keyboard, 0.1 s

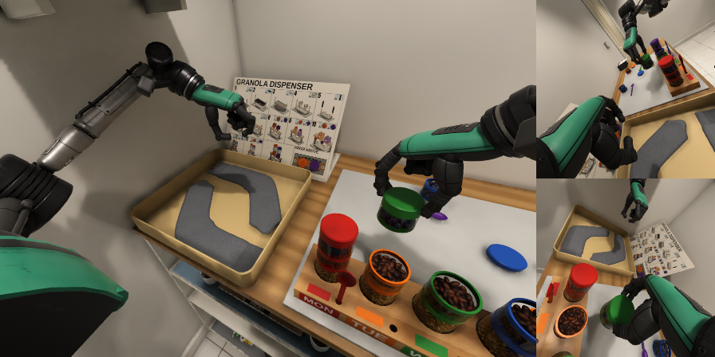R 202 242 243, -1 100 0, -55 -1 83, 49, tips 14 14 124, 25 78 125, 7 78 125, -10 43 56, -22 42 51. L -85 228 451, 24 97 -5, -96 24 16, 16, tips 17 -25 106, 17 -68 108, 6 -43 74, -10 -40 66, -22 -39 59. Base. Head 29 31. Camera 439, -4 61 79, 100 6 0

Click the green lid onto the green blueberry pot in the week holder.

R> a2 r5 s19 q3 x15
